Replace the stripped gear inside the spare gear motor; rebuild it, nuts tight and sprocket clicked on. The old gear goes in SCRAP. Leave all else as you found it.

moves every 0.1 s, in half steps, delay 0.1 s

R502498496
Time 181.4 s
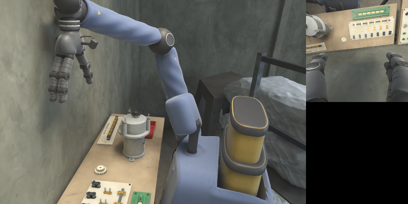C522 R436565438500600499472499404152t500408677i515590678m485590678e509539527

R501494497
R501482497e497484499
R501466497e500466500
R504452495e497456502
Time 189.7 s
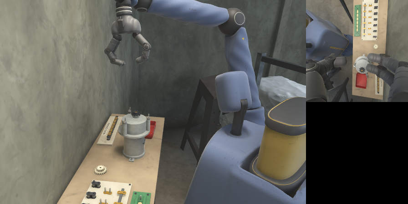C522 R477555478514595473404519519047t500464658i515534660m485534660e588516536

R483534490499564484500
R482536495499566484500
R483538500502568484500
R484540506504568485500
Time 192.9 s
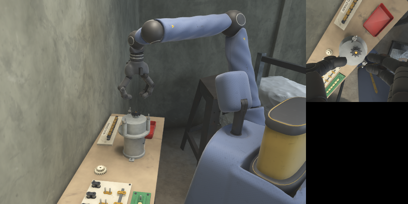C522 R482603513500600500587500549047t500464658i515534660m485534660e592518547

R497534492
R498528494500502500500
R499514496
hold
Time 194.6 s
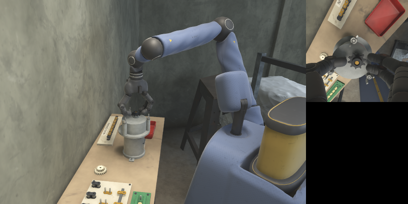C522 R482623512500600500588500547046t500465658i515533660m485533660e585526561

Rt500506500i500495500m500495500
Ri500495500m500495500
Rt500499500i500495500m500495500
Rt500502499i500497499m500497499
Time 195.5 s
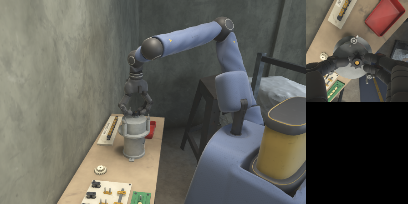C522 R482623512500600500588500547034t500470658i515526660m485527660e585526561

hold
R501496497
R501490497
R501484497
R501478497
R501480497e509490484
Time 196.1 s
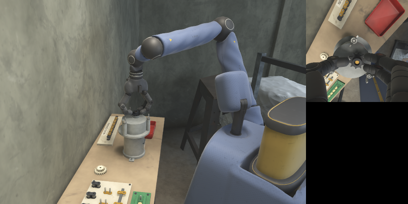C522 R482621512500600500588500547033t500470659i515526660m485527660e585526560

R499482496
R499482496
R499482498
R499482498
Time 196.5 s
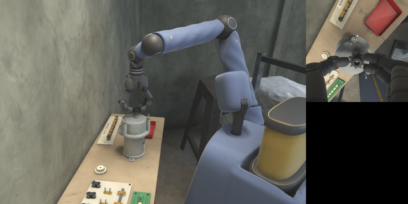C522 R482617512500600500588500547033t500470659i515526660m485526660e587524557

R501482497
R501486497
hold
hold
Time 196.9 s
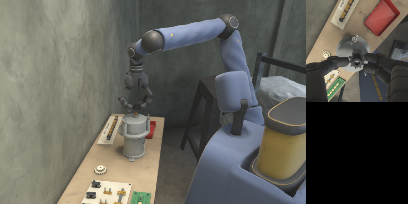C522 R482614512500600500588500547033t500470659i515526660m485526660e588523556

hold
R508500519500504500500
R516502542500506500500
R525504565500508500500
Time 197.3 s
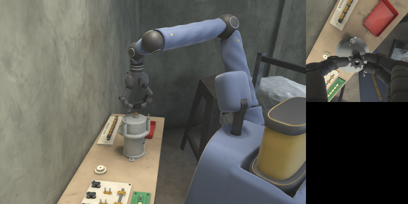C522 R483614515500600500589500545033t500470659i515525660m485526660e589523556

R530508576500508500500
R534512593500510500500
R539516604502512499500e553514544
R541522610502514499500e555516542
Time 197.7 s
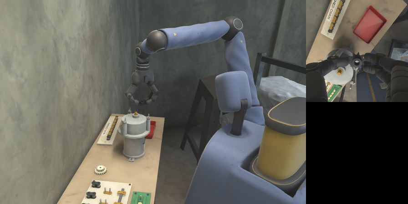C522 R490617534500600499592500539033t500470659i515525660m485526660e597525566

R541526610503514501500e551520547
R541536610503514501500e546526551
R540544606502514499500e542528551
R537550598502514499500e536532550
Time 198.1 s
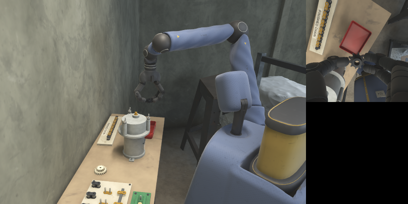C522 R499624558500600499596501530033t500470659i515525660m485526660e609530576

R533556591503512501500e532534551
R530564581503512501500
R526570571502512499500
R523578559502512499500
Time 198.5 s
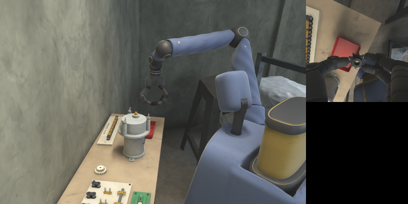C522 R506638577500600499598501520033t500470659i515525660m485526660e616538587

R519586550503512501500e508544548
R516590538503512501500
R511588527503510501500
R506580516502508499500
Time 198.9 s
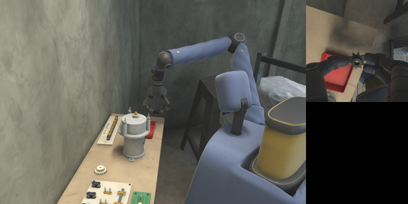C522 R509657587500600499599500512033t500470659i515525660m485526660e618547598

R502566506500508500500e491534530
R500548500
R502532499501502502500t500503499
R502520499t500501500i500499500m500499500
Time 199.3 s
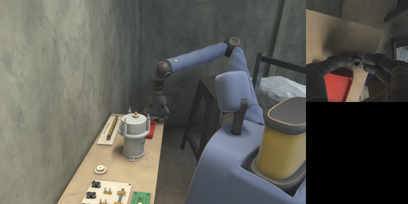C522 R510670589500600500600500507033t500470659i515525660m485526660e616554604

R501512497t500499500i500501500m500501500
Rt500498500i500503500m500503500
Rt500496500i500504500m500504500
Rt500495500i500505500m500505500
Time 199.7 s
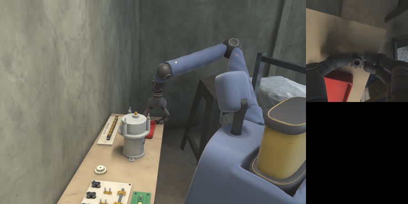C522 R510673589500600500600500507036t500469659i515527660m485528660e615556606

Rt500497500i500504500
Ri500504500m500503500
Ri500502500m500501500
Rt500501500
hold
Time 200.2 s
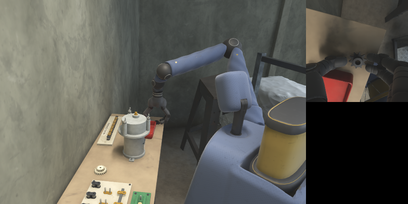C522 R510673589500600500600500507044t500466659i515532660m485533661e616556606

hold
hold
R502498499
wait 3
R499478496
R499458496
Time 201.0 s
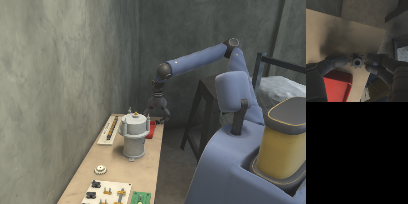C522 R510673589500600500600500507044t500466659i515532660m485533661e616556606

R498446494
R497446492e505476479
R496452491e503476479
R496462491
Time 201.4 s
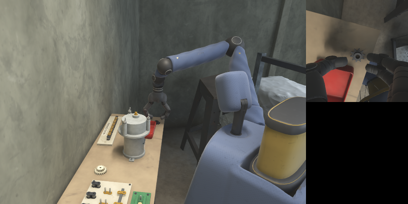C522 R510664589500600500600500507044t500466659i515532660m485533661e618552602

R498478494
hold
hold
hold
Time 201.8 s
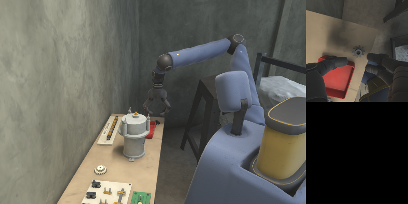C522 R510659588500600500600500507044t500466659i515532660m485533661e618549600

hold
Rt500494506i500507506m500507506
Rt500479516i500525516m500525516
Rt500456519i500545518m500544518
Rt500457512i500548510m500548510
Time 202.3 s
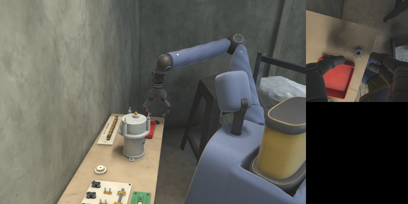C522 R510659588500600500600500507075t500452671i515549673m485549673e618549600

Rt500465501
Ri500514498m500514498
Rm500504499
hold
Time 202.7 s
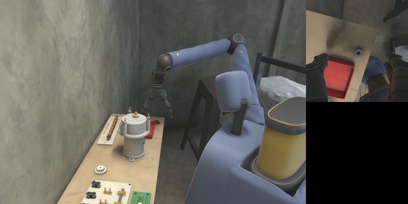C522 R510659588500600500600500507152t500409677i515590678m485590678e618549600

R501494497t500504500i500496500m500496500
R499476496500496500500t500512500i500487500m500488500
R498452494500490500500t500512500i500488500m500488500
R496428491500486500500t500510500i500489500m500489500
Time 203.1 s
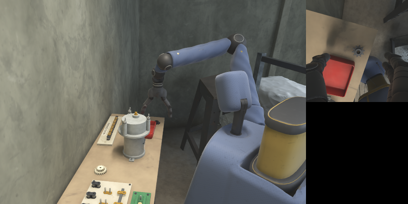C522 R509656588500600500600500509141t500417677i515581678m485582679e618549599

R494414484502482499500t500507500i500489500m500489500e505460458
R490408475502478499500t500506500i500489500m500489500e499454448
R485404467502478499500t500505500i500489500m500489500e495454446
R480408456500478500500t500506500i500489500m500489500e488456446
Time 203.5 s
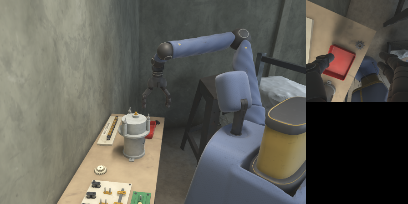C522 R508638584500600500597500523118t500427677i515567678m485568678e620540591

R476416446499478498500t500507500i500488500m500489500
R471426435499478498500t500508499i500488500m500489500
R467436426500478500500t500509499i500488500m500489500
R463448416500476500500t500509500i500488500m500489500
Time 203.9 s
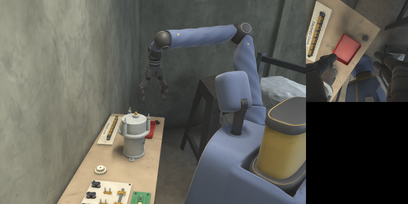C522 R502621573500600500592500539096t500435677i515553678m485555678e616531579

R459456407500476500500t500509500i500488500m500488500e461472449
R455468398500474500500t500509500i500488500m500488500e455476451
R452476390500474500500t500509500i500488500m500488500e451480456
R452484393498474501500t500511500i500488500m500488500e449486464
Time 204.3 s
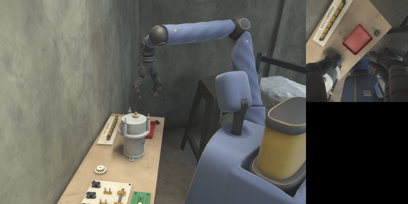C522 R493613553500600501583499555071t500447677i515539678m485541678e608525567

R453490399498476501500t500512500i500495500m500488500
R462498412498480501500t500512500i500495500m500494500
R469502425498482501500t500512500i500496500m500496500
R476502444498486501500t500512500
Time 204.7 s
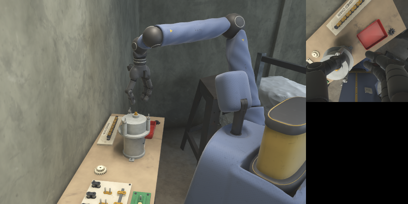C522 R484611533500600501573499568047t500461677i515530678m485529678e597522558

R481502457498490501500t500509498i500492498m500492498
R489500476t500503500i500499500m500499500
Rt500508498i500495498m500495498
R501498497500500500500t500501501i500503501m500503501
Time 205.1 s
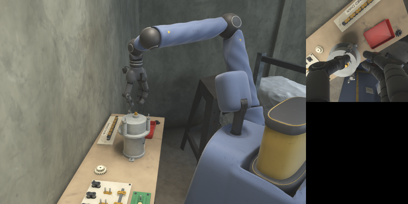C522 R481612525500600500569500573032t500470676i515525677m485525678e592522556

hold
R496500498
R479506505
R465516509t500499500
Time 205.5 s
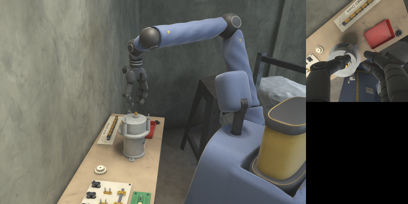C522 R480612526500600500568500573033t500472677i515527678m485527678e592522556

R465528509
R478532503
R496522491
R510506479
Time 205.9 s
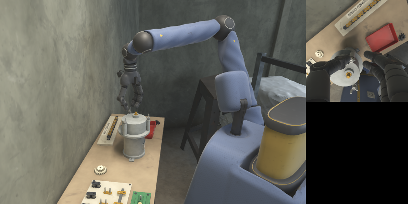C522 R474618527500600500568500573034t500471677i515527678m485527678e585524557

R520498477
R522498483
R524498493
R528498498
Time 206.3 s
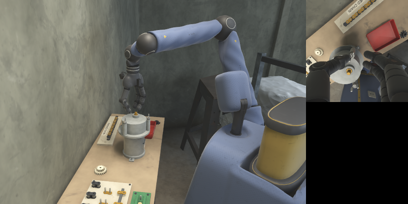C522 R478619524500600500569500573036t500469677i515527678m485527678e587524559

R529496504t500503499
R528496513t500505499
R520496523e523500509
R509498528t500506499e515500504
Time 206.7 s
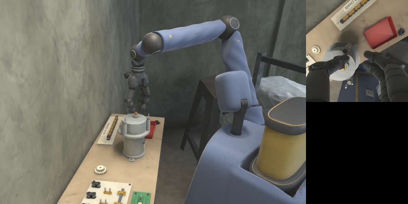C522 R484618526500600500568500573036t500469677i515527678m485527678e592524561

R491498530
R475498527
R461498514
R457498500t500499500
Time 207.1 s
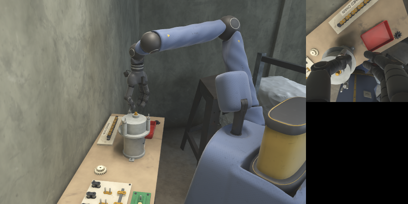C522 R481618532500600500568500573030t500475676i515527678m485527678e592524562

R463498484
R474498469t500496501
R493498461t500495501
R510498462t500494501
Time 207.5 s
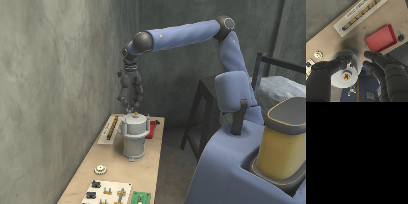C522 R474618529500600500569500573029t500475676i515527678m485527678e585525558

R528498469t500494501
R540498478t500495501
R544496494
R539496512
